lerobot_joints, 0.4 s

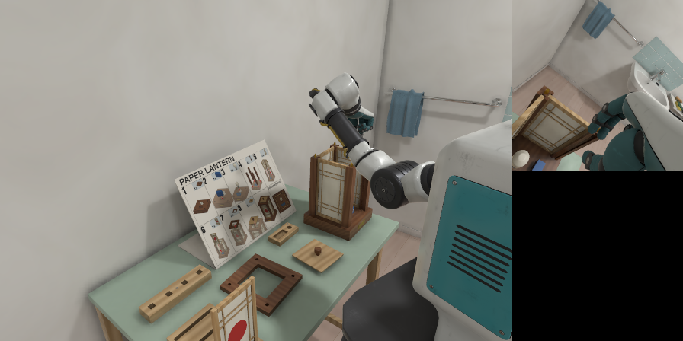R joints 54 3 68 -39 -101 53, 606 -373 323, 1 -10 -100, 34 -94 9, 22, tips 16 28 125, 24 65 125, 6 66 126, -10 40 66, -21 39 59. Torso joints 420. Base. Camera -131 421 714, 78 -45 -43, -52 -85 -4
{"j1.pos": 54.4, "j2.pos": 3.0, "j3.pos": 68.0, "j4.pos": -38.6, "j5.pos": -101.1, "j6.pos": 52.6, "grip.pos": 23, "thumb_x.pos": 15.6, "thumb_y.pos": 28.3, "thumb_z.pos": 124.5, "index_x.pos": 23.8, "index_y.pos": 65.3, "index_z.pos": 125.3, "middle_x.pos": 6.0, "middle_y.pos": 65.6, "middle_z.pos": 125.5, "ring_x.pos": -9.9, "ring_y.pos": 40.2, "ring_z.pos": 66.0, "little_x.pos": -21.3, "little_y.pos": 38.9, "little_z.pos": 59.3, "t1.pos": 419.8, "forward.pos": 0.0, "left.pos": 0.0, "turn_left.pos": 0.0}

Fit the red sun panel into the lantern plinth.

{"j1.pos": 54.2, "j2.pos": 3.1, "j3.pos": 68.3, "j4.pos": -38.6, "j5.pos": -101.2, "j6.pos": 52.5, "grip.pos": 23, "thumb_x.pos": 15.5, "thumb_y.pos": 28.4, "thumb_z.pos": 124.5, "index_x.pos": 24.2, "index_y.pos": 65.6, "index_z.pos": 125.3, "middle_x.pos": 6.0, "middle_y.pos": 65.5, "middle_z.pos": 125.5, "ring_x.pos": -10.0, "ring_y.pos": 40.3, "ring_z.pos": 65.3, "little_x.pos": -21.0, "little_y.pos": 39.1, "little_z.pos": 58.6, "t1.pos": 419.8, "forward.pos": -59.3, "left.pos": 43.8, "turn_left.pos": 8.7}
